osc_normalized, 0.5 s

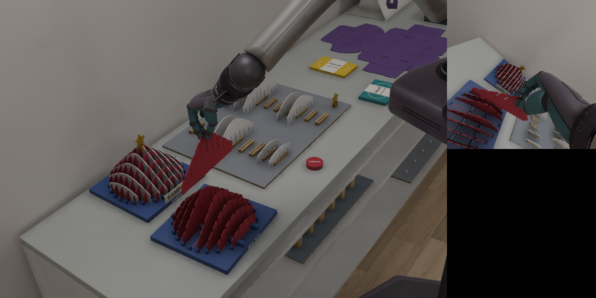R 344 558 276, 10 -2 -99, 90 43 8, 0, tips 15 39 124, 24 53 125, 7 53 125, -10 41 61, -21 40 55. Base. Camera -657 1034 997, 73 -38 -57, -51 -86 -7

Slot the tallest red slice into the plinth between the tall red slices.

[-0.122, 0.049, -0.508, -0.002, 0.008, 0.007, 1.00, 0.000, 0.000, 0.000, 0.000, 0.000, 0.000, 0.000, 0.000, 0.000, 0.000, 0.000, 0.000, 0.000, 0.000, 0.000, 0.000, 0.000, 0.000]
